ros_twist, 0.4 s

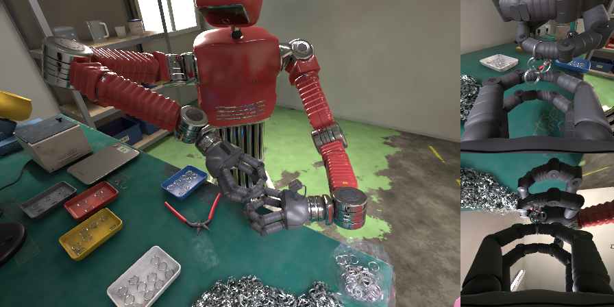R 624 -67 827, 70 54 -47, -61 79 1, 0, tips 19 -4 130, 18 5 130, -18 5 131, -18 -5 131. L 606 -92 758, -30 -94 -13, -95 31 0, 0, tips 18 6 130, 18 -4 129, -18 -6 130, -18 6 130. Camera 979 -168 1207, -81 10 -58, 17 98 -6

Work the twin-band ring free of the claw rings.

right_twist: {linear: {x: 0.000, y: 0.000, z: 0.000}, angular: {x: 0.00, y: 0.00, z: 0.00}}
right_gripper: {position: 0.000}
right_thumb: {thumb_x: 0.000, thumb_y: 0.000, thumb_z: 0.000}
right_index: {index_x: 0.000, index_y: -0.003, index_z: -0.002}
right_middle: {middle_x: 0.000, middle_y: -0.004, middle_z: -0.001}
right_ring: {ring_x: 0.000, ring_y: 0.002, ring_z: -0.003}
left_twist: {linear: {x: 0.001, y: 0.000, z: 0.011}, angular: {x: -0.04, y: 0.01, z: 0.00}}
left_gripper: {position: 0.000}
left_thumb: {thumb_x: 0.000, thumb_y: 0.000, thumb_z: 0.000}
left_index: {index_x: 0.000, index_y: 0.002, index_z: -0.001}
left_middle: {middle_x: 0.000, middle_y: 0.004, middle_z: -0.001}
left_ring: {ring_x: 0.000, ring_y: -0.004, ring_z: -0.001}
